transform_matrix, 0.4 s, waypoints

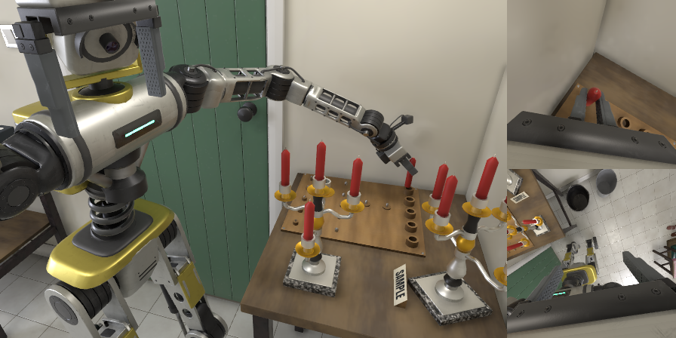R 286 -187 532, 0 0 -100, 0 -100 0, 110. L 551 614 96, 60 32 -73, 47 -88 0, 17. Base. Camera 571 -433 648, -41 77 -50, 89 45 -3
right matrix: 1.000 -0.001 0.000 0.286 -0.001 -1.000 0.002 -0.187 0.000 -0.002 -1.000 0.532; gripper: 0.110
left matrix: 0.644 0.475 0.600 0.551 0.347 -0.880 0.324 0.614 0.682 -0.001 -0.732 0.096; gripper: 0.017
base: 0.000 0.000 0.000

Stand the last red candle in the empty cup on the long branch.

right matrix: 1.000 -0.001 0.000 0.286 -0.001 -1.000 0.002 -0.187 0.000 -0.002 -1.000 0.533
left matrix: 0.725 0.134 0.676 0.518 0.098 -0.991 0.091 0.528 0.682 0.000 -0.731 0.154; gripper: 0.011
